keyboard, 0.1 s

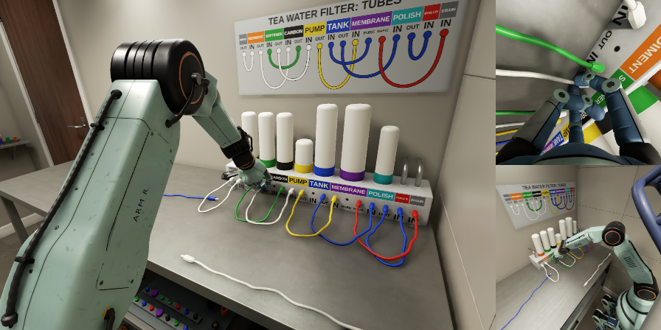R 26 383 789, 30 81 50, 40 -59 70, 15, tips 0 29 102, 9 -4 142, -8 -4 141. Base. Camera 430, -2 35 94, 100 6 0

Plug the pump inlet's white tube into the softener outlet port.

> z12 index 0 0 -1 middle 0 0 -1
